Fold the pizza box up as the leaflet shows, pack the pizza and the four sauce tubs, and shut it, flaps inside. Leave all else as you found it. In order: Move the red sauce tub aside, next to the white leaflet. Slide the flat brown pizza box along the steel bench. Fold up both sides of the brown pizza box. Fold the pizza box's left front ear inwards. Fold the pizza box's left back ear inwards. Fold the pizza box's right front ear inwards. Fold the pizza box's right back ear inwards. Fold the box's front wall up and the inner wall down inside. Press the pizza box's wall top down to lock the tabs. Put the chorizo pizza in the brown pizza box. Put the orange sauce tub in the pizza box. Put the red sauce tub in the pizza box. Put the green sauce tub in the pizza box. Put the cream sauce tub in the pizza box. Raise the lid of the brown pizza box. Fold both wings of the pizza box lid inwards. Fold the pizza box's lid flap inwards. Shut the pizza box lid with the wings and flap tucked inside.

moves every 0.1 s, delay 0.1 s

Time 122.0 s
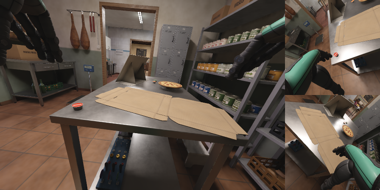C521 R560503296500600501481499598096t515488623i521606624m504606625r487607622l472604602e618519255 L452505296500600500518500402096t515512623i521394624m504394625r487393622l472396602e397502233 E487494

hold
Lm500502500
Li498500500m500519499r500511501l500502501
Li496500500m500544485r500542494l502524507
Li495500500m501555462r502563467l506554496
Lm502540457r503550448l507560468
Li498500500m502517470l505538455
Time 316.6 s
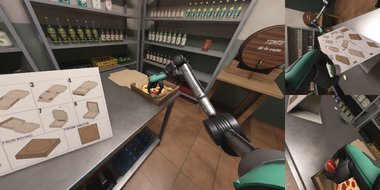C536 R524580372500600500403500523020t515522624i515569625m506545563r490542556l478542551e577571301 L370533283481579558404498471019t516477624i515431625m506455563r490458556l478459551e379530183 E480525

R521497527 L548489490
R512498515 L527493494
Lt500487498r500499499
hold
hold
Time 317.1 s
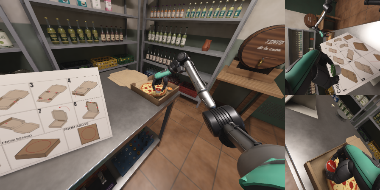C536 R531579381500600500403500523020t515522624i515569625m506545563r490542556l478542551e575565305 L385529279482579559404499471019t515477624i515431625m506455563r490458556l478459551e385521172 E480525

L501500500
hold
hold
R500500500
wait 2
R499510498
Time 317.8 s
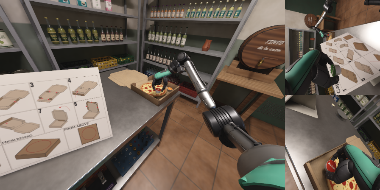C536 R531579381501600500403500523020t515522624i515569625m506545563r490542556l478542551e575565305 L385529279482579559404500471019t515477625i515431625m506455563r490457556l478459551e385521172 E480525

R498520497
R498528496
R498526497
R498521497
R499515499
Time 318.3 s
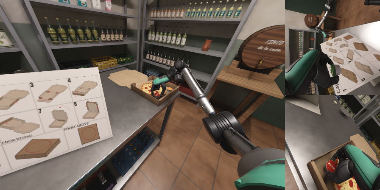C536 R530590379501600500403501523020t515522624i515569625m506545563r490542556l478542551e576570302 L385529279482579559404500471019t515477625i515431625m506455563r490457556l478459551e385521172 E480525

R500512500
R500512500
R500507500
hold
hold
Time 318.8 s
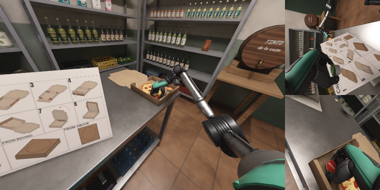C536 R530595380500600501403500523019t515522624i515569625m506545563r490542556l478542551e576572301 L385529280482579559404500471019t515477625i515431625m506455563r490457556l478459551e385521173 E480525

hold
Rt500507499i501493499
Rt499500500i500500501
Rt500499500i500501500
Rt500498500i500501500
Rt500498500i500502499
Rt500497500i500503500
R500500499i500502500
Rt500499500i500502500m500499504r500498503l500500502
R500496500i500502500m500498507r500498506l500499503
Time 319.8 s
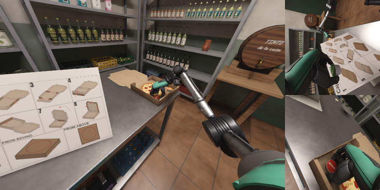C536 R530595379501600500403500523026t515518624i515574625m506545563r490542556l478542551e576572301 L385529279482579559404500471019t515477625i515431625m506455563r490457556l478459551e385521172 E480525

R500488500m500499507r500500505l501498506
R501478500m500500506r500500503l501499504
R501468499m500501504r500500502l500500503
R505461497500502501500r500500502l500500502
R511458492501505502500m500500502r500500502
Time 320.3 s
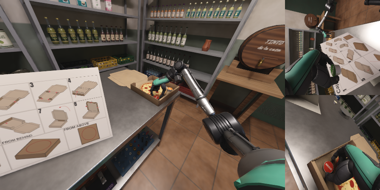C536 R530588379501600500403500523026t515518624i515575625m506543572r490541562l478540557e576570302 L385529279482579559404500471019t515477625i515431625m506455563r490457556l478459551e385521172 E480525

R518458487502508504500r500500502
R522459483503511505500r500500502l501500501
R527457480503513505500
R532453476504515505500l500499501
R535450474504516506500l500499501
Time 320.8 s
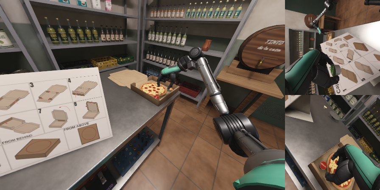C536 R539567373494600505407493537026t515518624i515576625m506543574r490541566l479540559e585568299 L385529279482579559404500471019t515477625i515431625m506455563r490457556l478459551e385521172 E480525

R536449473504516507500
R536449473504517507500
R536449473504517507500e529486482
R536449474504517506500e528483483
R536448474504517506500e530477481
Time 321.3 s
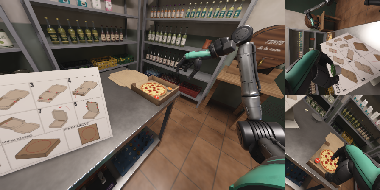C536 R556542360486598516423479561026t515518624i515576625m506543574r490541566l478539560e599565290 L385529280482579559404500471019t515477625i515431625m506455563r490457556l478459551e385521172 E480525

R535449474504517507500e526478482 L500500500
R535448474505517507500
R528460479504513505500
R515479488
R504495497
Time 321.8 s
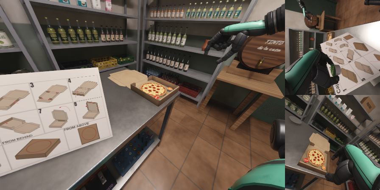C536 R573517347481594529446466577026t515518624i515576625m506543574r490541566l478539560e610555283 L385529280482579559404500471019t515477625i515431625m506455563r490457556l478459551e385521173 E480525

R500500501499500500500
hold
hold
hold
Lt502487497
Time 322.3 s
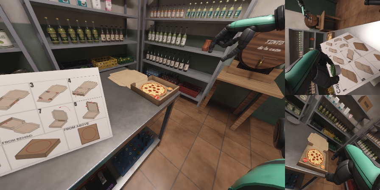C536 R574516346481594528447466578026t515518624i515576625m506543574r490541566l478539560e611554283 L385529280482579559404500471019t515477625i515431625m506455563r490457556l478459551e385521173 E480525

hold
R499500500
hold
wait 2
B500500501
B499498506
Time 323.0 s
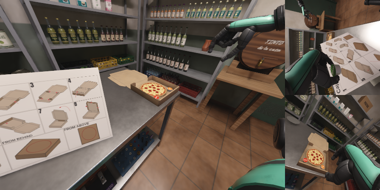C536 R574516346481594528447466578026t515518624i515576625m506543574r490541566l478539560e611554283 L385529280482579559404500471018t516477624i515431626m506455563r490457556l478459551e385521173 E480525

B498495513
B498492521
B497489529
B496487536
B495484543
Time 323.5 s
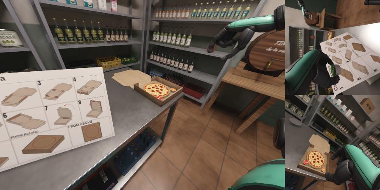C536 R574516346481594528447466578026t515518624i515576625m506543574r490541566l478539560e611554283 L385529280482579559404500471018t516477624i515431626m506455563r490457556l478459551e385521173 E480525

B495482550
B494479557
Lt500487497 B494478562
B494475567
B493474573
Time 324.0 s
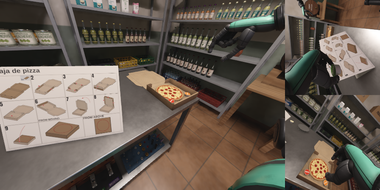C536 R574516346481594528447466578026t515518624i515576625m506543574r490541566l478539560e611554283 L385529280482579559404500471018t516477624i515431626m506455563r490457556l478459551e385521173 E480525

B492472578
B492471581
B493469584
B492468587
B492467590
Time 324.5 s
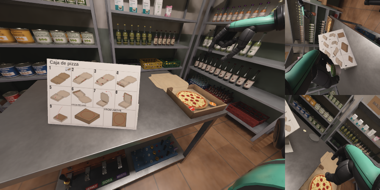C536 R574516346481594528447466578026t515518624i515576625m506543574r490541566l478539560e611554283 L385529280482579559404500471018t515477624i515431626m506455563r490457556l478459551e385521173 E480525

B492466591
B492466592
B491466592
B492467592
B492467591
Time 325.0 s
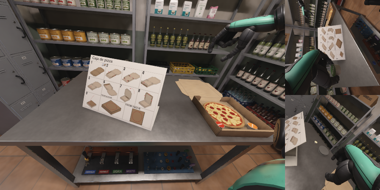C536 R574516346481594528447466578026t515518624i515576625m506543574r490541566l478539560e611554283 L385529280482579559404500471018t515477624i515431626m506455563r490457556l478459551e385521173 E480525

B492467589
B492468586
B492469583
B493471580
B493472577
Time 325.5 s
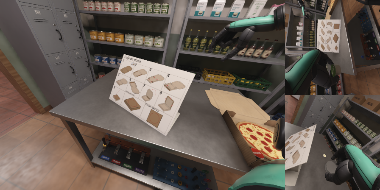C536 R574516346481594528447466578026t515518624i515576625m506543574r490541566l478539560e611554283 L385529280482579559404500471018t515477624i515431626m506455563r490457556l478459551e384521173 E480525

B493474572
B493476566
B494478560
B495480554
B495483548
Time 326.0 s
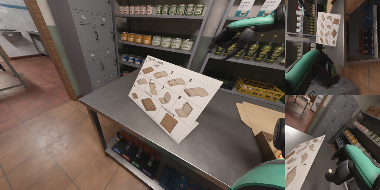C536 R574516346481594528447466578026t515518624i515576625m506543574r490541566l478539560e611554283 L385529280482579559404500471018t515477624i515431626m506455563r490457556l478459551e384521173 E480525

B495486541
B496488535
B497490527
B498493520
B499496511
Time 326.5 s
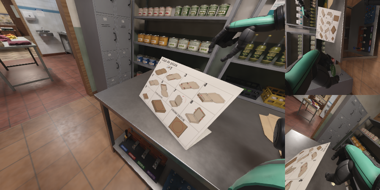C536 R574516346481594528447466578026t515518624i515576625m506543574r490541566l478539560e611554283 L385529280482579559404500471018t515477624i515431626m506455563r490457556l478459551e385521173 E480525

hold
hold
hold
hold
hold
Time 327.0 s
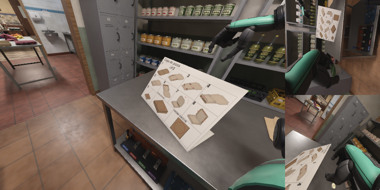C536 R574516346481594528447466578026t515518624i515576625m506543574r490541566l478539560e611554283 L385529280482579559404500471018t515477624i515431626m506455563r490457556l478459551e385521173 E480525

R509518517501499495500t500496500i500504500
R517535535503498489500t500490500i500510500
R522547546504497485500t500486500i500514500
R523547546504498485500
R523547545504498485500
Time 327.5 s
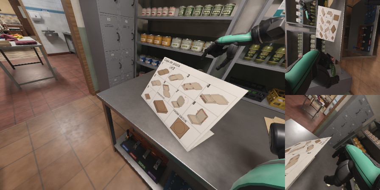C536 R581529360494595531441471575043t515507624i515588626m506543574r490541566l478539560e610558282 L385529280482579559404500471018t515477624i515431626m506455563r490457556l478459551e385521172 E480525

R523547544504498485500
R523546544505497485500
R523547545505497485500
R524547546505498485500
R524547546505498485500
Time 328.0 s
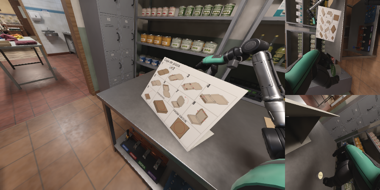C536 R593553382516592537432483571048t515503624i515590625m506543574r490541566l478539560e608562282 L385529280482579559404500471018t515477624i515431626m506455563r490457556l478459551e385521173 E480525

R523547546505498485500
R523547545505498485500
R524547545505498485500
R523544543505498486500
R515529528503499490500
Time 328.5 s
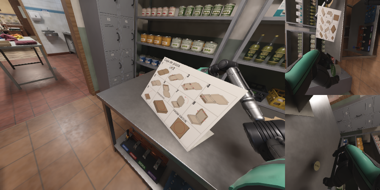C536 R606576405537582543427497568048t515503624i515590625m506543574r490541566l478539560e601563290 L385529280482579559404500471018t515477624i515431626m506455563r490457556l478459551e385521173 E480525

R506511512
hold
R500498499
hold
R500508501t500507500i500495500
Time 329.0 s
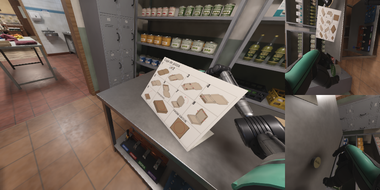C536 R609581410542579545426500568048t515503624i515590625m506543574r490541566l478539560e597562294 L385529280482579559404500471018t515477624i515431626m506455563r490457556l478459551e385521173 E480525

R499523503
R499531502i500495500
R499526501t500503500i500497500
R500518500t500508500i500492500m500500498r500500498l501500498 Lt499487497
R500515500t500502500i500498500m500501500r500499500l501500500
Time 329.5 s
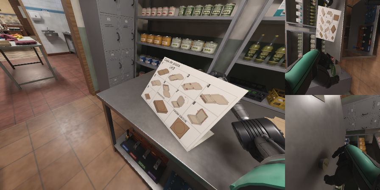C536 R608591410542579545426500568038t515510624i515584625m506543574r490541566l478539560e596566293 L385529280482579559404500471018t515477624i515431626m506455563r490457556l478459551e385521172 E480525

R500511500t500498500i500501500r500500501
R500506500m500500501l500500501
hold
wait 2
Lt502487497
hold
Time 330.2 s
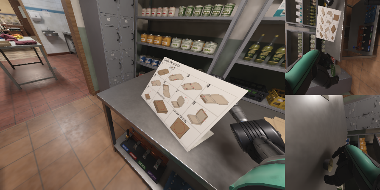C536 R608595410542579545426500568038t515510624i515583625m506544574r490540566l479539560e595567293 L385529280482579559404500471018t514477624i515431626m506455563r490457556l478459551e385521173 E480525

R499499500
hold
hold
hold
R500502501t500507500i500494500
R500505501t500512500i500489500
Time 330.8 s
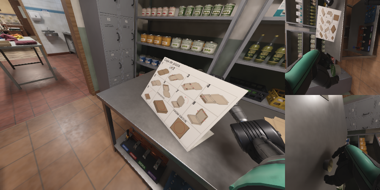C536 R608595410542579545426500568038t515510624i515583625m506544574r490540566l479539560e595567293 L385529280482579559404500471018t515477624i515431626m506455563r490457556l478459551e385521173 E480525

R500504501t500512500i500488500
Rt500510500i500488500
Rt500509500i500495500
Rt500499500
Rt501503499i501493498m500500498r500500498l500500498
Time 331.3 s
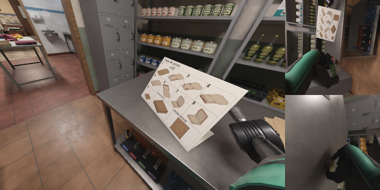C536 R608597411542579545426500568019t515523625i515571626m507543574r490540566l479539560e595567293 L385529280482579559404500471018t515477624i515431626m506455563r490457556l478459551e385521173 E480525

Rt501508498i502487497m500500497r500500497l501500497
Rt501512497m500500497
Rt501514497i501488497m500500497r500500497l501501497
Rt501514497i501488497m500500497r500500497
R500491500m500500497l500500498
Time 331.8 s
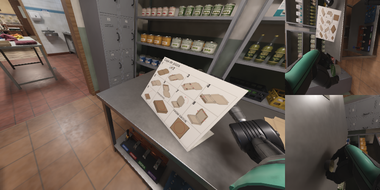C536 R608597411542579545426500568018t515522624i515568625m507544570r490540562l479539556e595567293 L385529280482579559404500471018t515477624i515431626m506455563r490457556l478459551e385521173 E480525

R500474499m500500497r500500497l500500498
R499460497501499500500
R496456492m500500497r500501497l500501498
R493454486500498500500
R490452480499497500500m500500497r500501498l500501498
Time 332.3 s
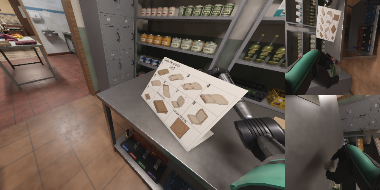C536 R607582409541579546426500567018t515522624i515568625m507544566r490541558l478540553e597564293 L385529280482579559404500471018t515477624i515431626m506455563r490457556l478459551e385521173 E480525

R487450473499496500500
R482449465500496500500 Lt502487497
R479451458500495500500m500501499r500501499l500501499
R476454452499494500500
R475457450499493501500
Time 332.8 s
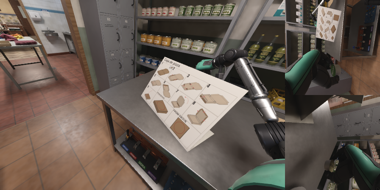C536 R599557393538578549421500561019t515522624i515568625m507544563r490542557l478541551e606560286 L385529280482579559404500471018t516477624i515431626m506455563r490457556l478459551e385521173 E480525

R475458450499493501500
R475458450499493501500
R475458450499494500500
R475458450499494500500
R476458450499494500500
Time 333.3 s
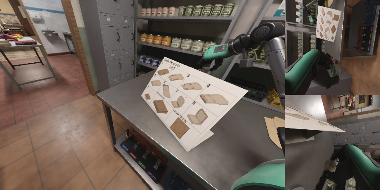C536 R586536369533578553415500552019t515522624i515568625m507545563r490542556l478542551e613556279 L385529280482579559404500471018t516477624i515431626m506455563r490457556l478459551e385521173 E480525

R476456451499493500500
R477455453499493501500
R482464463499495501500e508470494
R491480480e503483498
Re501494499
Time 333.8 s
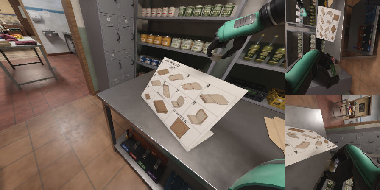C536 R575516347527578556410500544019t515522624i515568625m507545563r490542556l478542551e616545277 L385529280482579559404500471018t516477624i515431626m506455563r490457556l478459551e385521173 E480525

hold
hold
hold
R500499499 B494501494
B483502483
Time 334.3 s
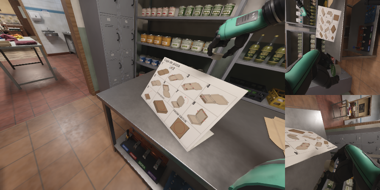C536 R575516347527579555410500544019t515522624i515568625m507545563r490542556l478542551e616543277 L385529280482579559404500471018t516477624i515431626m506455563r490457556l478459551e385521173 E480525

B470503469
B458505457
B448507447
B440509439
B434509433
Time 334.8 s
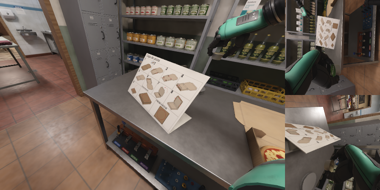C536 R575516347527579555410500544019t515522624i515568625m507545563r490542556l478542551e614543282 L385529280482579559404500471018t516477624i515431626m506455563r490457556l478459551e384521173 E480525

B431510429
B430511427
B432511429
B435510433
B442508440
